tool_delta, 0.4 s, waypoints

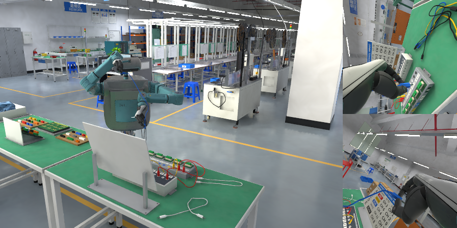R -318 254 1738, 24 80 -55, 0 -57 -82, 1, tips 18 35 106, 19 55 108, 7 45 62. L -186 623 1823, 47 82 -33, 53 3 85, 0, tips 15 -38 124, 16 -58 125, 7 -45 63. Base. Camera 832, 0 28 96, 100 -1 0

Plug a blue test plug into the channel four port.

R538471501515506509499t501516492i504483485m500499501 L443561525493500491500t503476490i504522490m500500500 B500500500
